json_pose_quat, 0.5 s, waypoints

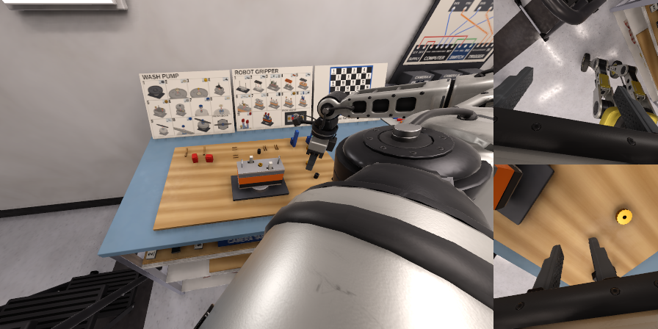R 179 -526 101, 0 1 -100, 20 -98 -1, 36. L 288 365 387, 0 0 -100, 0 -100 0, 110. Base. Head -51 45. Camera 91 -63 503, 45 -55 -70, -77 -63 0
{"right": {"position": [0.179, -0.526, 0.101], "rotation": [0.003, -0.995, -0.099, 0.001], "gripper": 0.036}, "left": {"position": [0.288, 0.365, 0.387], "rotation": [0.000, 1.000, 0.001, 0.000], "gripper": 0.110}, "base": [0.000, 0.000, 0.000], "head": [-0.885, 0.781]}

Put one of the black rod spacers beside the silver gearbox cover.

{"right": {"position": [0.149, -0.563, 0.065], "rotation": [0.000, -1.000, -0.020, 0.000]}, "left": {"position": [0.288, 0.365, 0.388]}}
